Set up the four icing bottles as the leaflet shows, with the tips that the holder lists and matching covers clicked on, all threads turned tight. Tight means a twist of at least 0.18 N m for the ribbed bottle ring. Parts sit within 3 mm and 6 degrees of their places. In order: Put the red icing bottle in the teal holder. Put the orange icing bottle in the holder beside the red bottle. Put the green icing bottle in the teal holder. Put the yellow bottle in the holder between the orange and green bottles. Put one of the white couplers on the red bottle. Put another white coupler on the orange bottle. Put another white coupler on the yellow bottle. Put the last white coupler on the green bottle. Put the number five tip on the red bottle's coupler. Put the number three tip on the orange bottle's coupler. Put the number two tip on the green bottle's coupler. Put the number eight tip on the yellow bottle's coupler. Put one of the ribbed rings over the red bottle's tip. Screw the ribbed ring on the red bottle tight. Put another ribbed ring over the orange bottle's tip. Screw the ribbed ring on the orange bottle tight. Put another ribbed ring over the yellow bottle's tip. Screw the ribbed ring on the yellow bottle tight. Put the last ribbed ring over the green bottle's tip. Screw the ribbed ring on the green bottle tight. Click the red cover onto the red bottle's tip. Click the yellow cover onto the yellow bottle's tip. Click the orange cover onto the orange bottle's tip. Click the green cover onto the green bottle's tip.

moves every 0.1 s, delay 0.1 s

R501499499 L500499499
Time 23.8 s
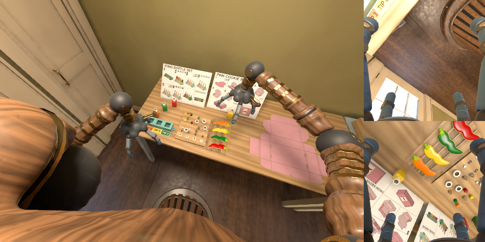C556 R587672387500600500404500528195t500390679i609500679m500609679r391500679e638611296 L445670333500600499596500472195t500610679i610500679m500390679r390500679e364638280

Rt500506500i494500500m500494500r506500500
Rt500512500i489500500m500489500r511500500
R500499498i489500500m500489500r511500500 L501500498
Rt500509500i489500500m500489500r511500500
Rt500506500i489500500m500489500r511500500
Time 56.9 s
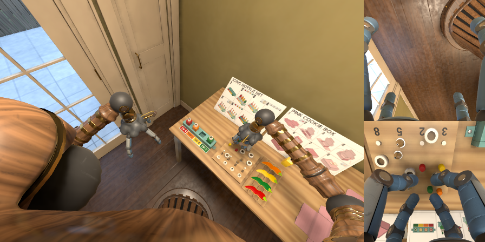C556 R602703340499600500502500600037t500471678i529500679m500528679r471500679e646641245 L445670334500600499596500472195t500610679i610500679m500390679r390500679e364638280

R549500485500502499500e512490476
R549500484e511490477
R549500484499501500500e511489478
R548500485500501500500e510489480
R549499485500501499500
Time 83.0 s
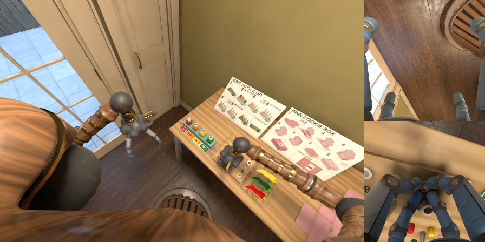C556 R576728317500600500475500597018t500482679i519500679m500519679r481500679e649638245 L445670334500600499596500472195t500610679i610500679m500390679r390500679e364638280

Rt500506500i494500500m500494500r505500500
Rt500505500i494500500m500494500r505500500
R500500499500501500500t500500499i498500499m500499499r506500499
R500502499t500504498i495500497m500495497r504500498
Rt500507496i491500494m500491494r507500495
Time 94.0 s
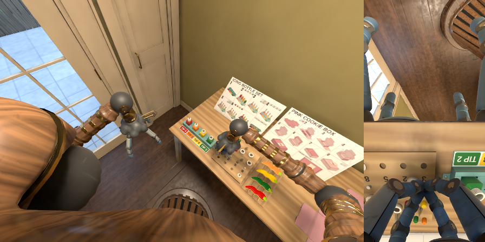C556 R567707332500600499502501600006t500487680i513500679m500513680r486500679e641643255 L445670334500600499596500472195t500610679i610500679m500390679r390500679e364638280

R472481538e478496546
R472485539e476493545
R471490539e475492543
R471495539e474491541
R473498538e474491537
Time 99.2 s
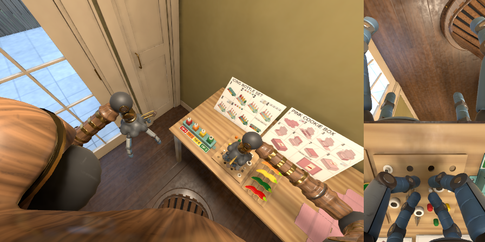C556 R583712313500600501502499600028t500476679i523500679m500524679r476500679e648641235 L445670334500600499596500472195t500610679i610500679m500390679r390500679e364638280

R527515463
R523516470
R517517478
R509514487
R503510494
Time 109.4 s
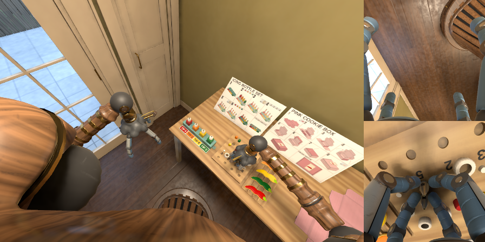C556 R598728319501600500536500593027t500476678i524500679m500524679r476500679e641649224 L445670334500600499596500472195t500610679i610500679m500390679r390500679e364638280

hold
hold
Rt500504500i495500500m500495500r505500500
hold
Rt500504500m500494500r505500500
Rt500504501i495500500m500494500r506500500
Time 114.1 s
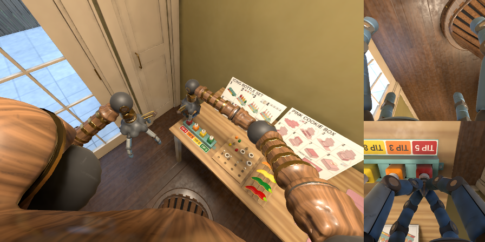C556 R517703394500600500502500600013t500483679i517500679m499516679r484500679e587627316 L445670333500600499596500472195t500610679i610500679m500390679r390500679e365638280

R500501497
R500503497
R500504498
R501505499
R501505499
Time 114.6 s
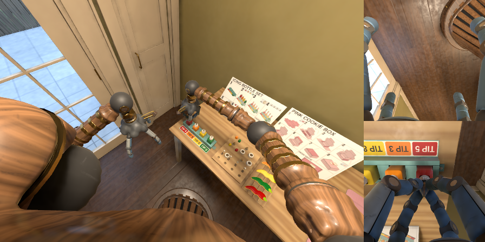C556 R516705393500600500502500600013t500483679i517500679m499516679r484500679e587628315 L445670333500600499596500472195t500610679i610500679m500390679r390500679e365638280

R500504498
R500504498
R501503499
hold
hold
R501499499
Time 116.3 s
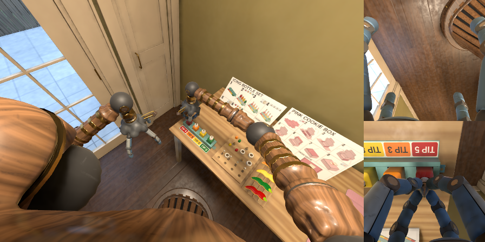C556 R517707393500600500503500600017t500481679i519500679m500518680r482500679e586629315 L445670333500600499596500472195t500610679i610500679m500390679r390500679e365638280

R500494499t500496500i505500500m500507500r495500500
R501488498m500506499
R503481498m500504499
R506476496
R515478492
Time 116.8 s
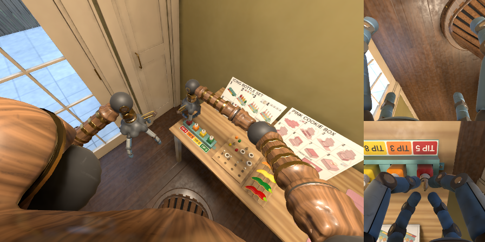C556 R517701393500600500503500600027t500477679i523500679m500524679r477500679e587628315 L445670333500600499596500472195t500610679i610500679m500390679r390500679e365638280

R524484487
R535493481e531506485
R543499478499502500500e535509479
R546502476499503500500e535511475
R546503475499503500500e533512472
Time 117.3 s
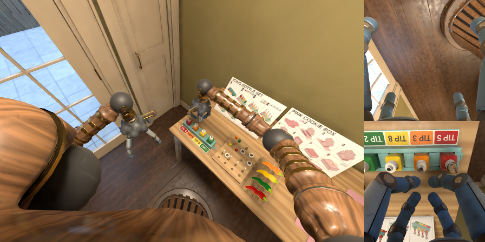C556 R535696384500600501504499600027t500477679i524500679m500524679r477500679e603631308 L445670333500600499596500472195t500610679i610500679m500390679r390500679e365638280

R546505476499503500500e531512471
R545508477499503500500e529511470
R545510476499503499500e526511468
R546510476499503499500e524510467
R546511476500504500500e523509467
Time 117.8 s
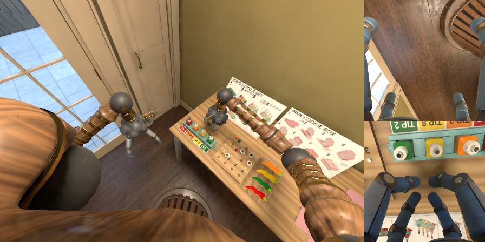C556 R560700372499600500510500599027t500477679i524500679m500524679r477500679e621639290 L445670333500600499596500472195t500610679i610500679m500390679r390500679e365638279

R546511476500504500500
R545511476499503499500
R545511477499503499500
R545511477499503500500e518503468
R545510477499503500500e518501468
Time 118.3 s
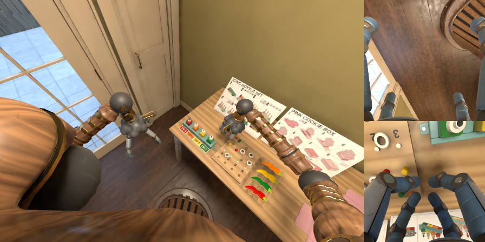C556 R585707359499600501517499599027t500477679i524500679m500524679r477500679e632644269 L445670333500600499596500472195t500610679i610500679m500390679r390500679e364638280

R545510477500504500500e515501468
R544511476500503500500e513501468
R544511476499502499500e512499470
R542511479499502499500e510498473
R534512483e506499479
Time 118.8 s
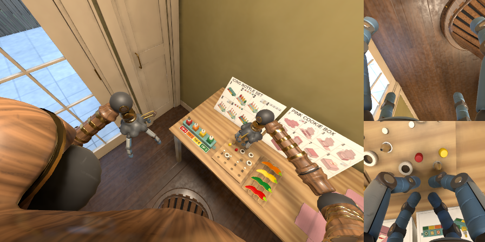C556 R610713347500600500522500598027t500477679i524500679m500524679r477500679e641645249 L445670334500600499596500472195t500610679i610500679m500390679r390500679e364638280

R524514487500501500500e503500485
R513513492
R506509496
R501504499
R500501499
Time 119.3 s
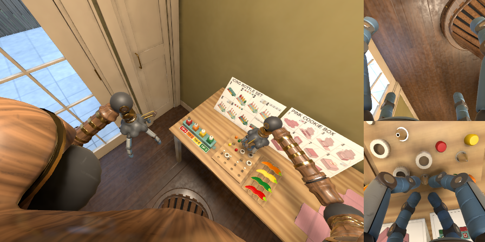C556 R619720343499600500523500597027t500477679i524500679m500524679r477500679e643645241 L445670334500600499596500472195t500610679i610500679m500390679r390500679e364638280

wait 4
R499499499
hold
hold
hold
R499503500
R499508501
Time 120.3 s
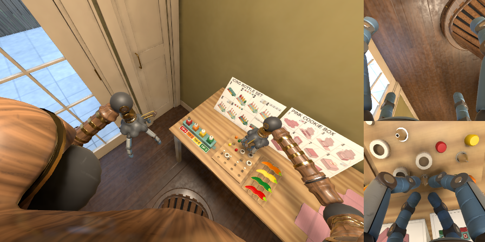C556 R619720342500600500523500597027t500477679i524500679m500524679r477500679e643646241 L445670334500600499596500472195t500610679i610500679m500390679r390500679e364638280

R500514500
R500518500
R499515499
R499510499500500499500
R500504499
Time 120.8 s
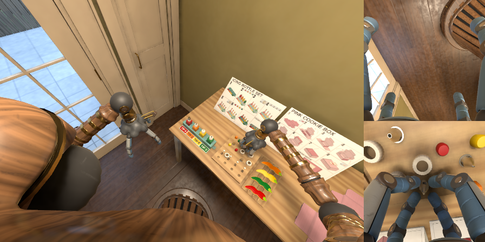C556 R619728343499600500523500597027t500477679i524500679m500524679r477500679e640648241 L445670334500600499596500472195t500610679i610500679m500390679r390500679e364638280

hold
hold
Rt500503500i497500500m500498500r504500500
R501499499t500505500i495500500m500496500r506500500
Rt500505500i495500500m500496500
Rt500505500i495500500m500495500r506500499
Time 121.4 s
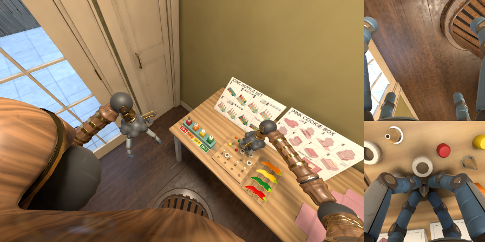C556 R619729343500600500523500597024t500479679i522500679m500522679r479500680e640648241 L445670334500600499596500472195t500610679i610500679m500390679r390500679e364638280

R500500499500501500500t500505500i494500500m500495500r506500499
Rt500505500i494500500m500495500r506500500
Rt500500499i499500499m500498500r501500500
R500499499t500503498i494500496m500495497r506500496
R500496499t500506496i489500493m500491494r511500493
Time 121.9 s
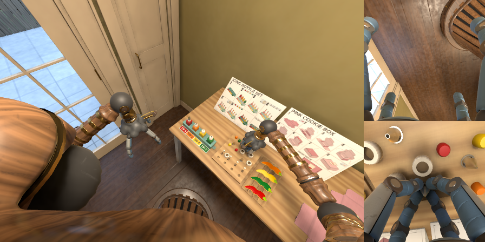C556 R619729343500600500524500597015t500484680i518500681m500518680r483500681e640648241 L445670334500600499596500472195t500610679i610500679m500390679r390500679e364638280

R499490500500499500500
R494482502i490500495r510500495
R487476504m500493496e504494510
R475476509500499500500e501495518
R463479515500498500500e495498526
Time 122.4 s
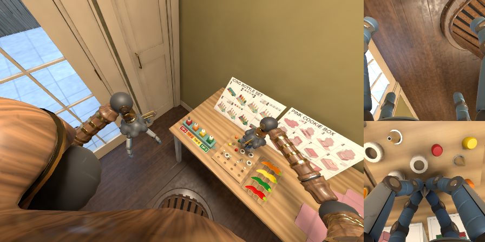C556 R616722344500600500523500597013t500484679i517500679m500517678r484500679e641646243 L445670334500600499596500472195t500610679i610500679m500390679r390500679e364638280

R457482518500497500500e491500531
R455484519500496501500e489499533
R455485518500496501500e487498534
R455486518500496500500e486497535
R455486518501496500500e484497536
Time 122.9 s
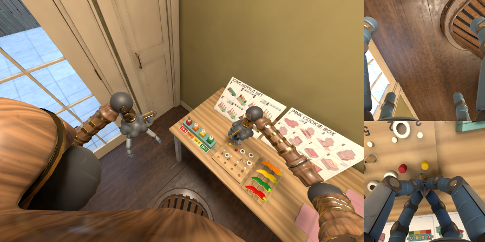C556 R593712354500600500517500599013t500484679i517500679m500517678r484500679e636645259 L445670333500600499596500472195t500610679i610500679m500390679r390500679e364638280

R455485518501497500500e483496536
R455485518500497501500e481494536
R455486519500496501500e479493536
R454488519501496500500e477492535
R454491518501496500500e476492534
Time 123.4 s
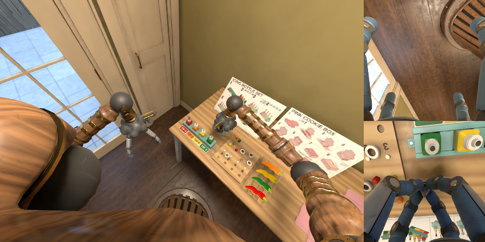C556 R567704365500600499510501599013t500484679i517500679m500517678r484500679e626642279 L445670333500600499596500472195t500610679i610500679m500390679r390500679e364638280

R454493518501496501500e474491534
R454494519501496501500m500493497r510499494e472491532
R455495518501497501500e470490531
R458496517501498501500
R466500514
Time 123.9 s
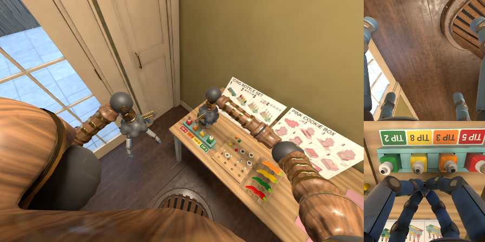C556 R541700376500600499503501600013t500484679i517500679m500517678r484500679e611637298 L445670333500600499596500472195t500610679i610500679m500390679r390500679e365638280

R475504510
R486507505
R496508501
R500505499
hold
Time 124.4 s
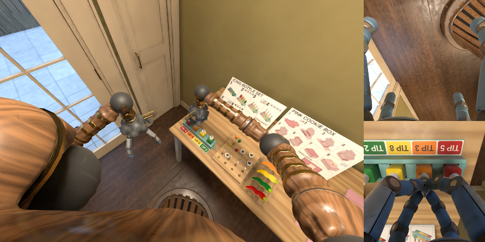C556 R529703381500600500502500600013t500484679i517500679m500517678r484500679e601636305 L445670333500600499596500472195t500610679i610500679m500390679r390500679e365638280

hold
hold
R501500498
R501500496
R500502496
R500504497
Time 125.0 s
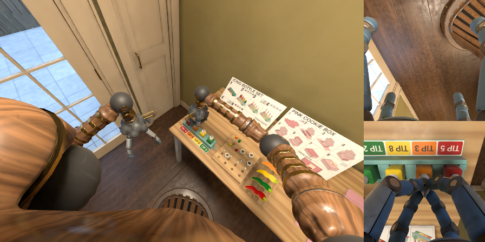C556 R529704380499600500502500600013t500484679i517500679m500517678r484500679e601636304 L445670333500600499596500472195t500610679i610500679m500390679r390500679e365638280

R501505498
R501504499
R501504499
R500504498
R500504498
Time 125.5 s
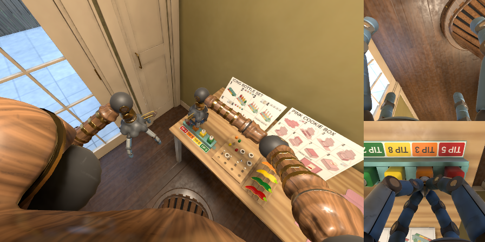C556 R529706380499600500502500600013t500484679i517500679m500517678r484500679e600638303 L445670333500600499596500472195t500610679i610500679m500390679r390500679e365638280

R501502499
hold
hold
R501499499
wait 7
Ri491500495r508499496
R500501499t500502499i496500498m500497498r504500498
Rt500499500i501500500m500501500r499500500
R501501498
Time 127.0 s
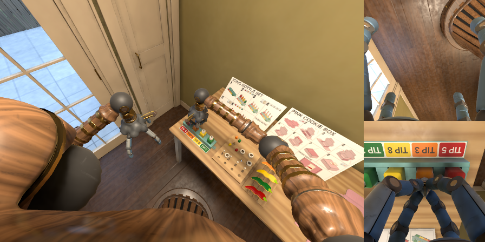C556 R529707380499600500502500600013t500484679i517500679m500517679r484500679e600638303 L445670333500600499596500472195t500610679i610500679m500390679r390500679e365638280

Rt500498500i502500500m500502500r498500500
R501500499t500498500i502500500m500502500r498500500
R500495499t500497500i503500500m500503500r497500500
R501490499t500497500r497500500
R503482498m500501500r497500500
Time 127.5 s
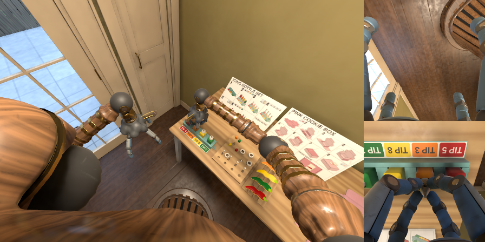C556 R529707380499600500502500600019t500481679i520500679m500520679r481500679e600638303 L445670333500600499596500472195t500610679i610500679m500390679r390500679e365638280

R505476496
R514478493t500499500
R525484489500501500500e519498492
R535491485500504500500e525502484
R542497482499507500500
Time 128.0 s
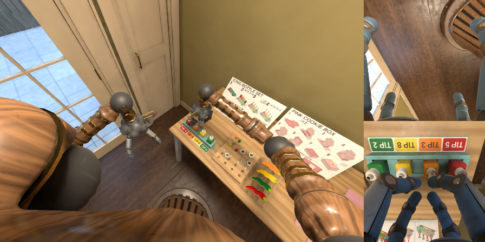C556 R535697377499600501503499600023t500479679i522500679m500521679r479500679e607637301 L445670333500600499596500472195t500610679i610500679m500390679r390500679e365638280

R545503480499508500500
R545508480500509499500
R544513480499509499500e521511469
R544516481499509500500e520509470
R544517482499509500500
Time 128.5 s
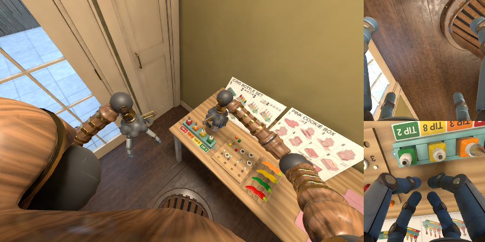C556 R559700368500600501518499598023t500478679i522500679m500521679r479500679e620644284 L445670333500600499596500472195t500610679i610500679m500390679r390500679e364638280

R544517481500509499500
R543517481500509499500
R543516481499509499500e512507470
R542516482499508499500e512504472
R540517483500507500500e509504473
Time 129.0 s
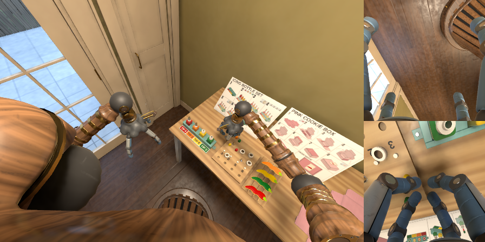C556 R583709358500600500536500593023t500478679i522500679m500521679r479500679e628650264 L445670333500600499596500472195t500610679i610500679m500390679r390500679e364638280

R531517486500505500500
R522517490
R512514494
R504509497
R501504499
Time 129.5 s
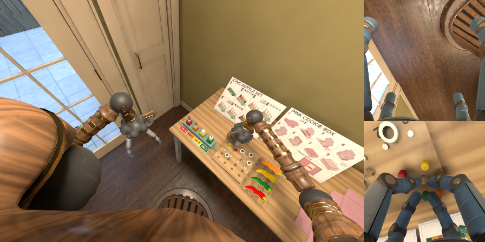C556 R598719352500600500542500591023t500478679i522500679m500521679r479500679e631652253 L445670334500600499596500472195t500610679i610500679m500390679r390500679e364638280

hold
hold
R500503499
R500508499
R500513499
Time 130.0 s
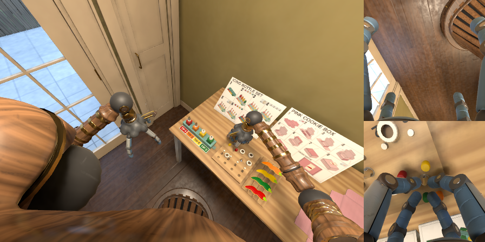C556 R598721352500600500542500591023t500478679i522500679m500521679r479500679e631653253 L445670333500600499596500472195t500610679i610500679m500390679r390500679e364638280

R500517499
R500515499
R500509499
R500503499
hold
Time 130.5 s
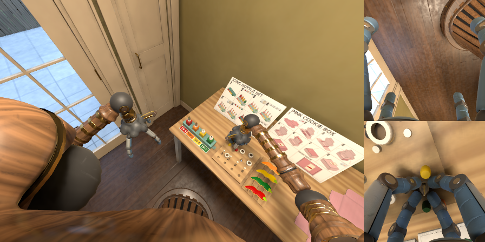C556 R598728352500600500542500591023t500478679i522500679m500521679r479500679e628655252 L445670333500600499596500472195t500610679i610500679m500390679r390500679e364638280

hold
Rt500505500i494500499m500495500r505500500
hold
Rt500505500i494500500r505500500
R500500499500501500500t500505500i495500500m500495500r506500500
Rt500502499i497500498m500497498r503500498
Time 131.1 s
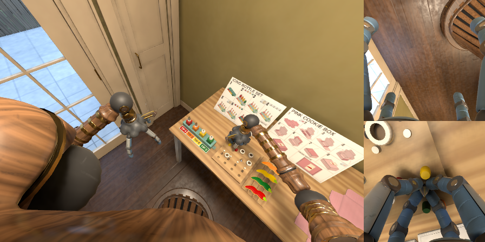C556 R598729352500600500542500591016t500483679i517500679m500518679r482500679e628655252 L445670333500600499596500472195t500610679i610500679m500390679r390500679e364638280

R500499498t500504497i493500495m500492495r508500495
R500496499t500505496i491500494m500490494r510500494e504497503
R500491499500499500500m500491495r509500495
R497482499i492500496m501493496
R490475499500499500500
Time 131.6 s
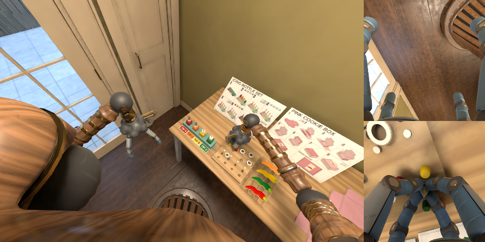C556 R598726352500600500542500591013t500483678i516500678m499516678r483500679e629654253 L445670333500600499596500472195t500610679i610500679m500390679r390500679e364638280

R479472500500494500500
R468471502500490500500
R461472502500487500500e500491523
R458474502500486500500e499489526
R457476502500486500500
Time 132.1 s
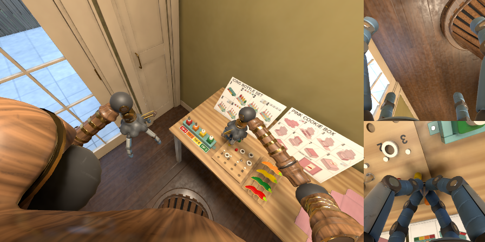C556 R585711353501600500529499596013t500484678i516500678m500516678r483500679e630651259 L445670334500600499596500472195t500610679i610500679m500390679r390500679e364638280

R457477502500486501500
R458481501500487501500
R460486501500489500500e489493527
R467495501500493500500
R476502501
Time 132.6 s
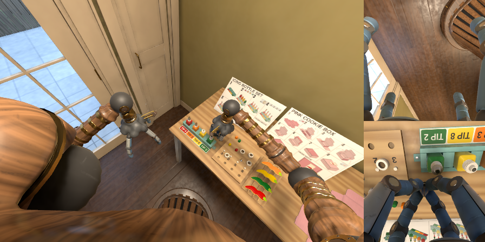C556 R561701354501600500504499600013t500484678i516500678m500516678r483500679e625647274 L445670333500600499596500472195t500610679i610500679m500390679r390500679e365638280

R487506500
R496507499500500501500
R500505498
hold
hold
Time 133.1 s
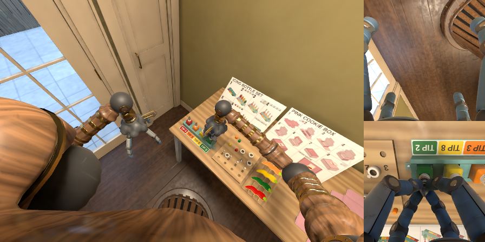C556 R554703355500600500502500600013t500484678i516500678m500516678r484500679e621648277 L445670333500600499596500472195t500610679i610500679m500390679r390500679e365638280

hold
R500500499
R499502499
R499503498
R500504498
R501505499
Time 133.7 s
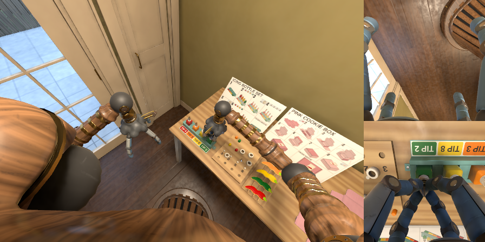C556 R553704355500600500502500600013t500484678i516500678m500516678r484500679e621648277 L445670333500600499596500472195t500610679i610500679m500390679r390500679e365638280

R501505499
R501506498
R501507499m499494497r507501497
R501499499
Rm499492496r507500497
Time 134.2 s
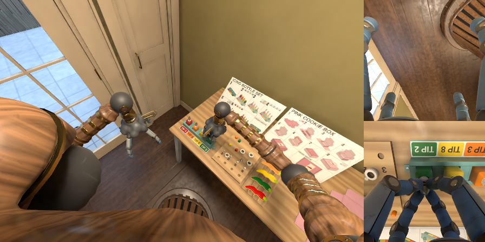C556 R553706355500600500502500600013t500483678i518500679m501516678r485500677e621649277 L445670334500600499596500472195t500610679i610500679m500390679r390500679e365638280

hold
hold
hold
hold
R501498499
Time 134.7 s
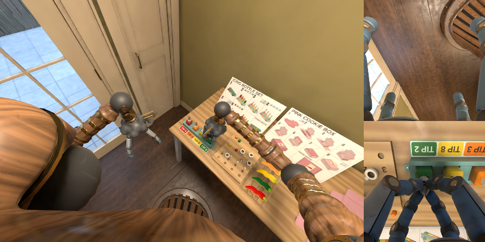C556 R553705355500600500502500600013t500483678i517500679m500516678r484500678e621649276 L445670333500600499596500472195t500610679i610500679m500390679r390500679e365638280

R501496499
R501495499i492500496m501492496r509500495
R501495498
hold
hold
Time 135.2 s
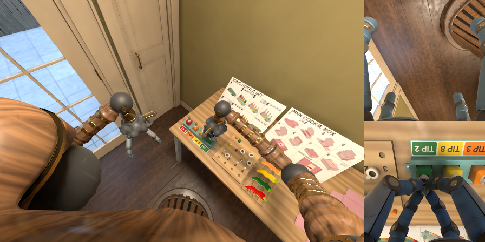C556 R553704354500600500502500600013t500483678i517500679m500516678r484500678e621649276 L445670333500600499596500472195t500610679i610500679m500390679r390500679e365638280

R500499499
hold
R501499499
R502500499
R503501499
R503503499r510500495
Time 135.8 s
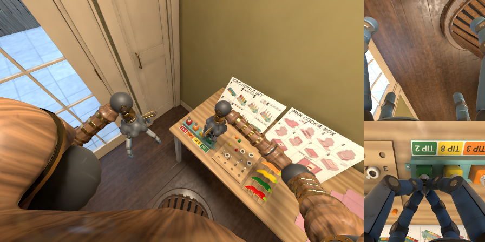C556 R553704355500600500502500600013t500483678i517500679m500516678r484500678e621649276 L445670333500600499596500472195t500610679i610500679m500390679r390500679e365638280

R502504499
R501505498
R501505498
R501505499
R501504499
